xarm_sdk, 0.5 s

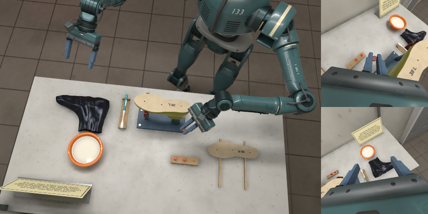R 626 -328 400, 70 12 -71, 17 -98 0, 90. L 567 136 230, 63 -32 -70, -44 -90 1, 12. Base. Camera 927 213 1346, -32 -18 -93, -57 82 4
right.set_servo_cartesian([626.0, -327.7, 400.0, 179.8, -44.9, 10.2])
right.set_gripper_position(697)
left.set_servo_cartesian([567.2, 136.4, 230.1, 179.3, -45.3, -25.8])
left.set_gripper_position(91)
base.move(0.0, 0.0, 0.0)

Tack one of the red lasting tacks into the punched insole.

right.set_servo_cartesian([626.0, -327.7, 399.8, 179.8, -44.9, 10.2])
left.set_servo_cartesian([535.1, 30.6, 266.1, 179.9, -45.5, -26.2])
left.set_gripper_position(3)
base.move(0.0, -0.1, 0.0)
